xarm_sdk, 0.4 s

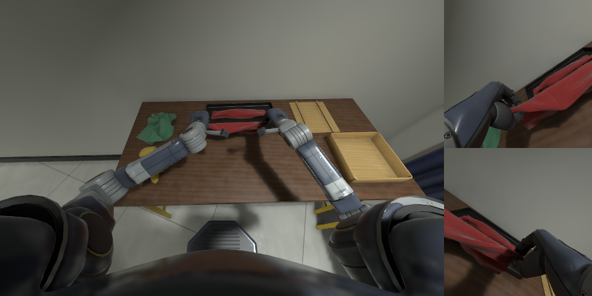R 574 -206 150, 39 7 -92, 92 4 39, 1, tips 16 42 123, 21 58 126, 4 58 125, -13 52 122, -27 55 109. L 560 74 150, 39 -3 -92, -92 -4 -39, 3, tips 16 -41 123, 21 -58 125, 4 -59 124, -12 -55 121, -28 -57 109. Base. Head 0 57. Camera 103 -1 674, 54 0 -84, 0 -100 0
right.set_servo_cartesian([573.9, -206.2, 150.1, 157.1, -2.6, 93.5])
right.set_gripper_position(12)
right.move_thumb(16.1, 41.6, 122.8)
right.move_index(20.9, 57.6, 125.6)
right.move_middle(4.3, 58.1, 125.0)
right.move_ring(-12.6, 52.2, 121.7)
right.move_little(-27.3, 54.9, 109.3)
left.set_servo_cartesian([560.3, 73.6, 150.0, -157.3, -2.5, -88.5])
left.set_gripper_position(28)
left.move_thumb(15.7, -40.6, 122.5)
left.move_index(20.8, -58.5, 125.0)
left.move_middle(4.3, -59.1, 124.3)
left.move_ring(-12.3, -55.1, 121.4)
left.move_little(-27.8, -57.1, 109.4)
base.move(0.0, 0.0, 0.0)
head.move(0.1, 57.2)

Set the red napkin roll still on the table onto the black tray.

right.set_servo_cartesian([601.1, -223.8, 146.5, 156.9, -2.6, 93.5])
right.set_gripper_position(0)
right.move_thumb(16.7, 49.5, 119.8)
right.move_index(20.5, 50.8, 123.4)
right.move_middle(4.4, 54.8, 123.7)
right.move_little(-27.4, 54.8, 109.3)
left.set_servo_cartesian([586.2, 55.4, 146.6, -157.2, -2.6, -88.5])
left.set_gripper_position(0)
left.move_thumb(16.7, -47.3, 120.5)
left.move_index(20.4, -52.5, 123.1)
left.move_middle(4.3, -57.1, 123.6)
left.move_ring(-12.3, -55.3, 121.4)
left.move_little(-27.4, -57.5, 109.4)
base.move(0.1, 0.0, 0.0)
